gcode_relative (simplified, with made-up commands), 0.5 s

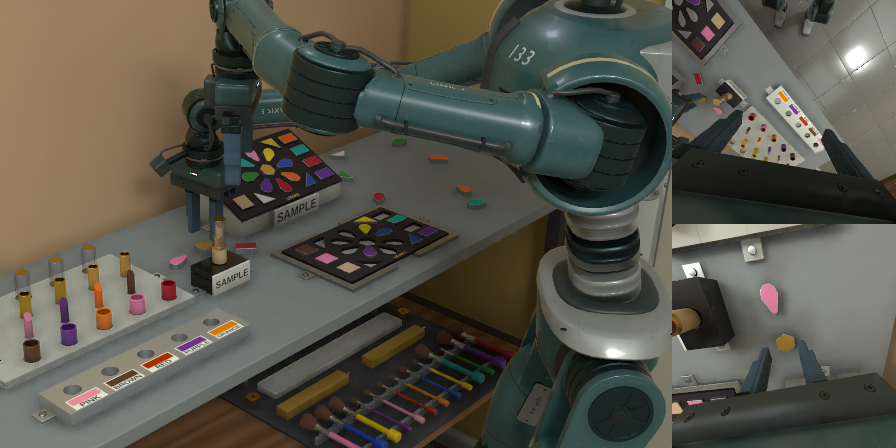R 580 -268 882, 0 1 -100, 84 -54 0, 37. L 480 17 1125, 0 0 -100, 0 100 0, 110. Base. Camera 284 1395 1672, 4 -91 -42, -100 -6 3

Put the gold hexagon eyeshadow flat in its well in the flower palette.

T1 G91 G1 X1.7 Y-0.9 Z-24.1 A0.0 B0.0 C0.0 S30.7
M100 (base) 0.4 -0.1 0.0
